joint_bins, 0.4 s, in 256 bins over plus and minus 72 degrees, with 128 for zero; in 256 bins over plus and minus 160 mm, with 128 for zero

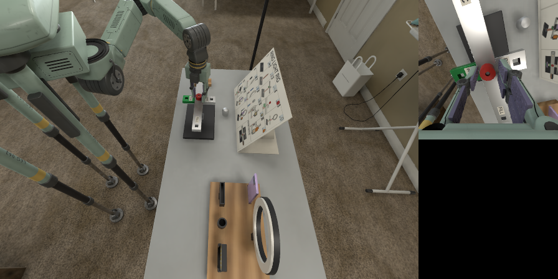R joints -57 109 77 131 67 87 -125, 559 -77 907, 0 0 -100, 76 -66 0, 36. Torso joints 615. Base. Camera 364 -641 1475, 22 50 -84, 92 -38 2

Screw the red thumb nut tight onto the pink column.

129 124 126 128 130 132 114 76 127 128 128 128
